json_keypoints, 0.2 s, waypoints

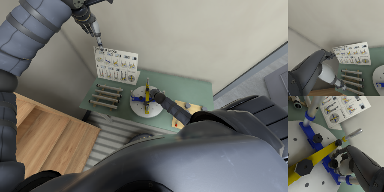R 440 -233 73, 1 -17 -98, 100 1 1, 8, tips 1 30 125, 30 62 126, 7 45 70, -10 42 62, -21 41 56. L 603 24 540, 0 0 -100, -100 0 0, 96, tips 15 12 123, 21 -106 124, 4 -106 125, -13 -107 122, -28 -104 102. Base. Head -20 62. Camera 110 -22 820, 44 -16 -88, -34 -94 0
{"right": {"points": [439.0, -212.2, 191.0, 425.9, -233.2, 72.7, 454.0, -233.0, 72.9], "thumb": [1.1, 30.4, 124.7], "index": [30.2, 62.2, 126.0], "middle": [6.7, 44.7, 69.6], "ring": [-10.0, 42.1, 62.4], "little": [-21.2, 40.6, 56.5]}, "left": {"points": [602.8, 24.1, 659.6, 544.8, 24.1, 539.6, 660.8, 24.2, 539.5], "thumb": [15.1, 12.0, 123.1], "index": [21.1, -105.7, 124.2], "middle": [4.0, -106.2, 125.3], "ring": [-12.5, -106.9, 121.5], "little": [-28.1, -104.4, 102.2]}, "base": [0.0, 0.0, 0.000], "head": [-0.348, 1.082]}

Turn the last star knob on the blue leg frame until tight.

{"right": {"points": [439.0, -211.2, 190.5, 429.5, -232.3, 72.3, 449.5, -232.1, 72.4], "thumb": [16.1, 43.4, 121.7], "index": [22.4, 46.6, 119.6], "middle": [6.7, 44.7, 68.8], "ring": [-10.0, 42.0, 62.5], "little": [-20.8, 40.6, 56.5]}, "left": {"points": [603.0, 24.2, 659.4, 545.0, 24.2, 539.5, 661.0, 24.3, 539.4]}, "head": [-0.345, 1.081]}
